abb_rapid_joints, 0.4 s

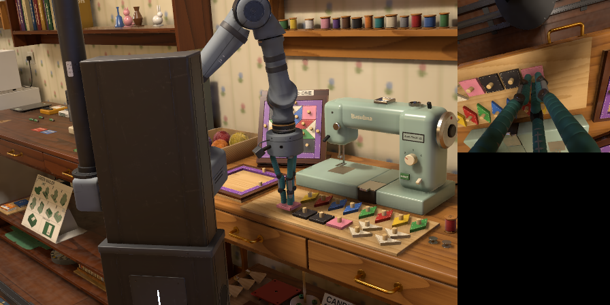R joints -11 81 36 136 -2 9 -69, 308 -217 804, 0 -1 -100, 3 100 -1, 11. Torso joints 735. Base. Camera -1140 -462 1376, 93 26 -28, 25 -97 -8
MoveAbsJ [-11.4,80.7,35.6,136.4,-2.4,8.7,-69.2], vmax, fine, tool0;
g_MoveTo 10.7;
Set_torso [734.8];
Set_base [0.0,0.0,0.0];

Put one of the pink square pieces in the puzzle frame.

MoveAbsJ [-19.3,82.2,30.5,135.4,-4.4,15.8,-64.1], vmax, fine, tool0;
g_MoveTo 0.9;
Set_torso [737.9];
Set_base [0.1,0.2,0.0];
